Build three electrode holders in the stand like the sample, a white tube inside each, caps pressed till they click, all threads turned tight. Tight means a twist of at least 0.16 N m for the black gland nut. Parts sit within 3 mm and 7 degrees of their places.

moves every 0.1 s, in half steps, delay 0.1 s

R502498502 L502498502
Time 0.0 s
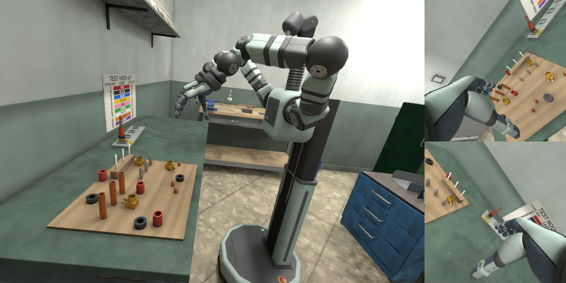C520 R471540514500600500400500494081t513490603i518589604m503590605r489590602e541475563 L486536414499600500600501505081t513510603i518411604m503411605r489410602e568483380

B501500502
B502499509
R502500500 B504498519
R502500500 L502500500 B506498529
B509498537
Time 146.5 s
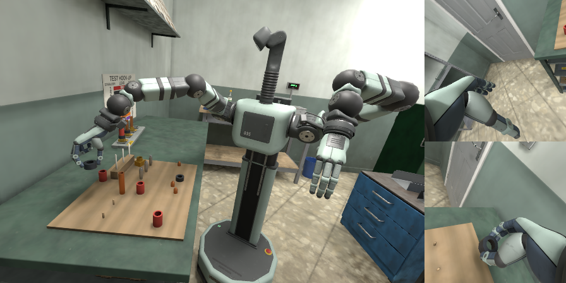C520 R412577388509599486413501451029t513516605i520558605m505557605r492536547e484514449 L567554352499600500550501586081t513510603i518411604m503411605r489410602e641501402

B472484499
B461477499
B455474499
B455475499
B461478499
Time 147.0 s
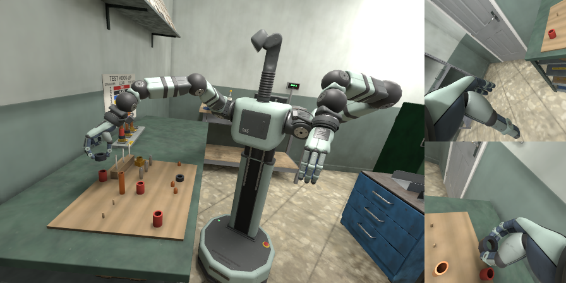C520 R411576409509598485413501451029t513516605i520558605m505557605r492536547e484513472 L567553373499600499551501586081t513510603i518411604m503411605r489410602e641501425

B474485500
hold
hold
hold
hold
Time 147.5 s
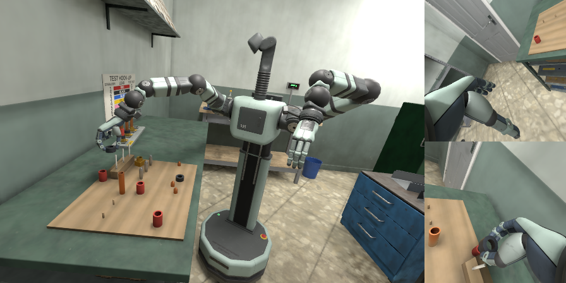C520 R411577418509599486413501451029t513516605i520558605m505557605r492536547e483515479 L567554382500600500551501586081t513510603i518411604m503411605r489410602e640501432

hold
hold
hold
hold
hold
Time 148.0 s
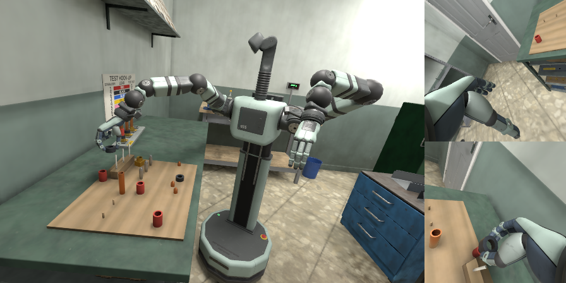C520 R412577419509598485413501451029t513516605i520558605m505557605r492536547e484514479 L567553382499600499551501586081t513510603i518411604m503411605r489410602e641501432

hold
hold
R497482525
R490470547
R484472576
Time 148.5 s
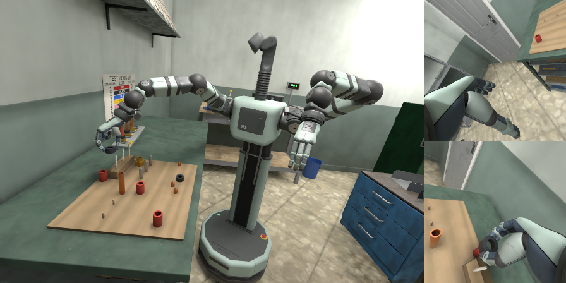C520 R411575421509599485413501451029t513516605i520558605m505557605r492536547e484511481 L567553382499600499551501586081t513510603i518411604m503411605r489410602e641501432

R478480598
R474484609
R472484611
R474484609
R472484611t500515497
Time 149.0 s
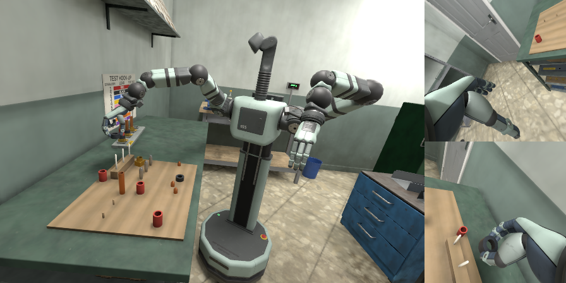C520 R404570446509598485413501451029t513516605i520558605m505557605r492536547e483501489 L567553382499600499551501586081t513510603i518411604m503411605r489410602e641501432

R474484609
R474484611e471486540
R474484611
R474484609
R474484609
